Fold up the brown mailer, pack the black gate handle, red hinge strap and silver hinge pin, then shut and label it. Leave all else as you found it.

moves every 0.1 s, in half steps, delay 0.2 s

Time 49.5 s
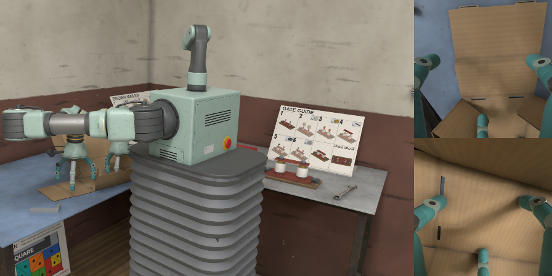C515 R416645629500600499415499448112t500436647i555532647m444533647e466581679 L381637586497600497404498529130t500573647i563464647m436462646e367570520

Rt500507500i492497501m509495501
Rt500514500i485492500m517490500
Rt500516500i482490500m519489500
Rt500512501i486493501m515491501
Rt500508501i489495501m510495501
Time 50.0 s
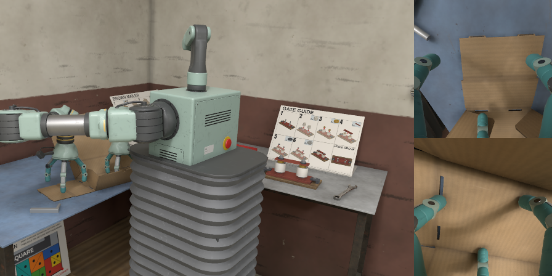C515 R416645629499600499415499448112t500435646i555531647m444532647e466581679 L377637579497600497404498527130t500573647i563464647m437463647e367569512

Rt500505501i493497501m506497501 L500500504
Rt500503501i495499501m504499501
Rt500502501i496499501m503499501 L498502503
Rt500501501i497500501m502500501 L499500502
Ri498500501m501500501
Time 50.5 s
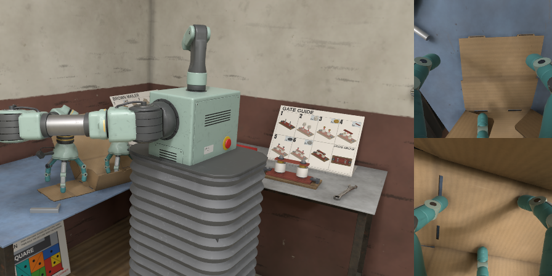C515 R416645629499600500415499448107t500438646i554530646m447530646e466581679 L377637579497600497404498527130t500573647i563464647m437463647e367569512

Ri498501501m500501501
Rt500500501i499501501
Rt500499500 L501494498507502492500
Rm499501501 L499486490518504476500
L496478484531508462500
L492474482538508455500
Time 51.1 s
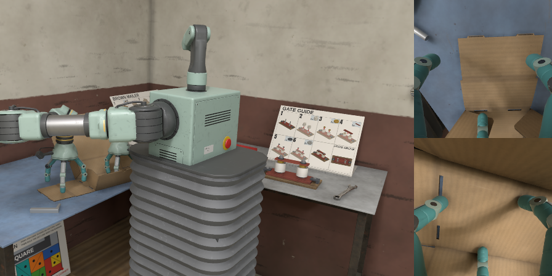C515 R416645629499600500415499448108t500438647i555530646m447530646e465581678 L377637579499600499404499527130t500573647i563464647m437463647e367570512

L492472491540508454500
Ri500501501 L497472505543506453500
L505470528543504453500
L512470551541502452500
L517472570540500454500
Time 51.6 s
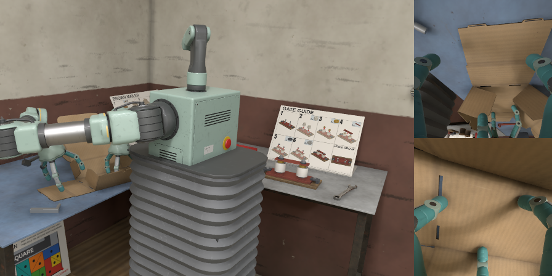C515 R416645629499600500415499448108t500438646i555530646m447530646e466581679 L377631578532591525409521536130t500573647i563464647m437463647e370575495

L520480581539500453500
L518494584539500453500
L514510584540500454500
L510520575538500458500
L507524560532500465500
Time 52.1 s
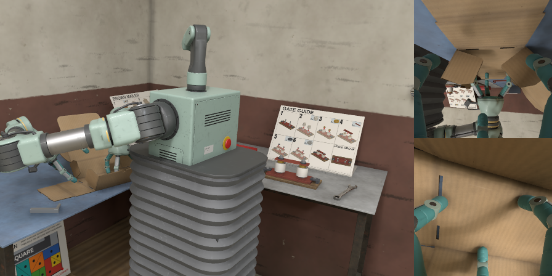C515 R416645629499600500415499448108t500438646i555530646m447530646e466581679 L381626593560564548420540546130t500573647i563464647m437463647e371585499

L504518541521500475500
hold
hold
hold
L502500501
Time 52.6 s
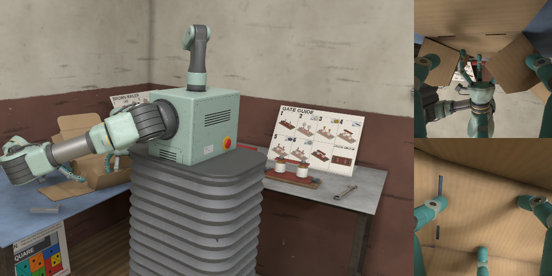C515 R416645629499600500415499448108t500438646i555530646m447530646e466581679 L382629604571541558430546554130t500573647i563464647m437463647e374597508

hold
Lt500508500i507496500m492496500
Lt500514497i515491495m485492496
Lt500521490i520488489m480489489
Lt500526483i523487484m478487484
Lt500522484i519489486m481489486
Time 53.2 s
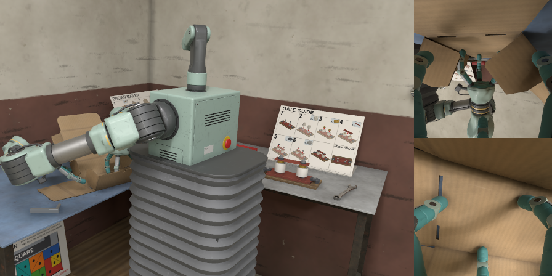C515 R416645629499600500415499448108t500438646i555530646m447530646e466581679 L382629604571541558429546554142t500584645i573458645m426457645e374598508

hold
hold
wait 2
L507510508
L515520518502500501500
L533520535502504501500
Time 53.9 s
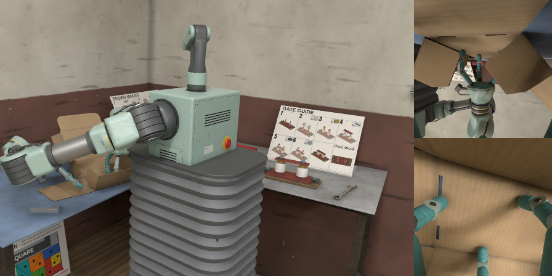C515 R416645629499600500415499448108t500438646i555530646m447530646e466581679 L382629604571541558429546554142t500609627i595445629m404445629e374598508

L546508545502508501500
L545488533502508501500
L536476509503506502500
L528476488506504506500
L524482479508502509500
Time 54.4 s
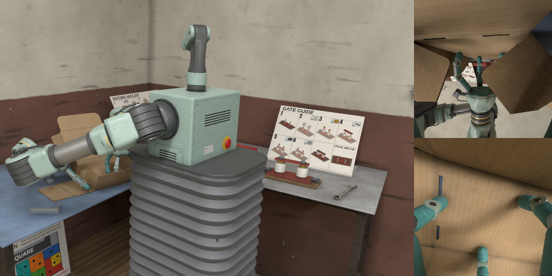C515 R416645629499600500415499448108t500438646i555530646m447530646e466581679 L388632610572541556431545557142t500609627i595445629m404445629e375600513

L525490477510502510500
L524496479510500510500t500499500
L524500486508496509500
L521500496508492507500
L517500507507484504500
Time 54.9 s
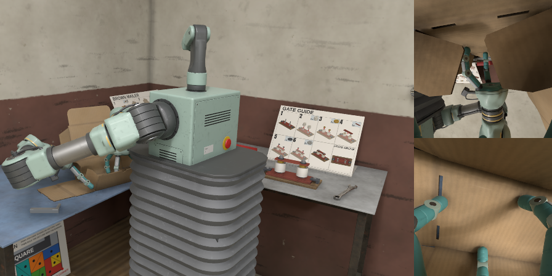C515 R416645629499600500415499448108t500438646i555530646m447530646e466581679 L394629606571542557430537560142t500609627i595445629m404445629e375600506

L513500517504478500500
L511498520501476498500
L508494518499480495500
L502484517493488489500
L496476519487494483500
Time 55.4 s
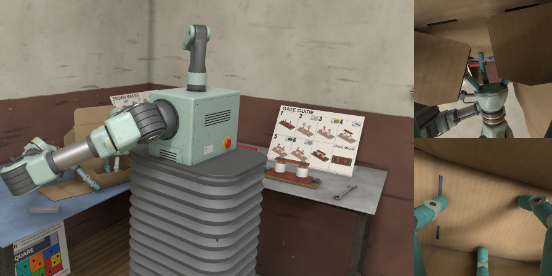C515 R416645629499600500415499448108t500438646i555530646m447530646e466581679 L397629607562541566422533553142t500608627i596445629m404445629e377602500

L494474518487498483500t500501500i496501503
L494478515489498487500t500499501m504503503
L497486510492498493500i497500502m505503503
L498492503t500499500
Lm504502503
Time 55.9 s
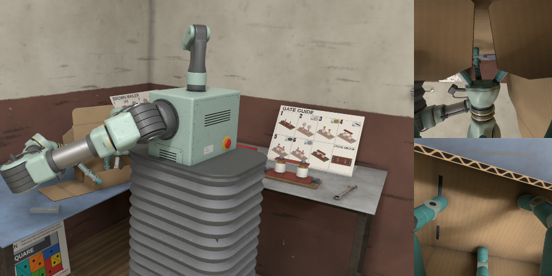C515 R416645629499600500415499448108t500438646i555530646m447530646e466581679 L396625610563540567423543546142t500609627i596446628m405445630e376601503

Lt500499501m501501501
L499500502t500495504i494503506m506503505
hold
Li494504505m505503503
Lt500495504i493504505m505503503
